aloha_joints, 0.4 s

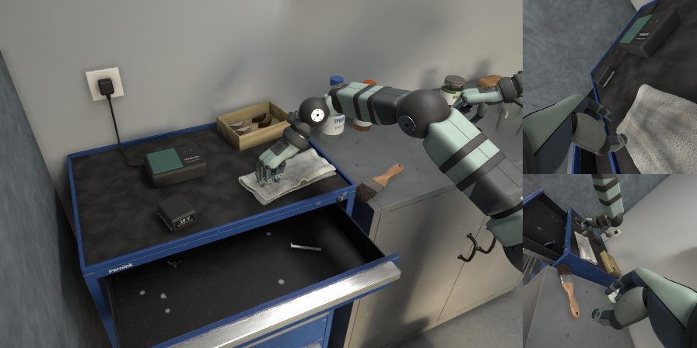R joints 108 45 111 130 67 8 -44, 437 -38 268, 23 22 -95, 67 67 32, 18, tips 13 18 104, 13 61 106, 5 37 63, -8 34 55. L joints 123 11 8 58 69 -31 26, 581 440 174, 0 7 -100, -4 -100 -7, 16, tips 13 -19 104, 13 -60 106, 5 -37 63, -8 -34 56. Torso joints 701. Camera -87 864 806, 68 -41 -61, -51 -86 0
[2.153, 0.189, 0.145, 1.004, 1.206, -0.538, 0.454, 0.20, 0.013, -0.019, 0.104, 0.013, -0.060, 0.106, 0.005, -0.037, 0.063, -0.008, -0.034, 0.056, 1.882, 0.790, 1.931, 2.262, 1.168, 0.138, -0.772, 0.23, 0.013, 0.018, 0.104, 0.013, 0.061, 0.106, 0.005, 0.037, 0.063, -0.008, 0.034, 0.055, 0.701]

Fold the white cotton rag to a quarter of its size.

[2.115, 0.194, 0.121, 0.948, 1.210, -0.566, 0.449, 0.20, 0.012, -0.019, 0.104, 0.013, -0.060, 0.105, 0.005, -0.037, 0.063, -0.008, -0.034, 0.056, 1.883, 0.789, 1.931, 2.262, 1.169, 0.137, -0.772, 0.23, 0.013, 0.018, 0.104, 0.013, 0.061, 0.105, 0.005, 0.037, 0.062, -0.008, 0.034, 0.056, 0.701]
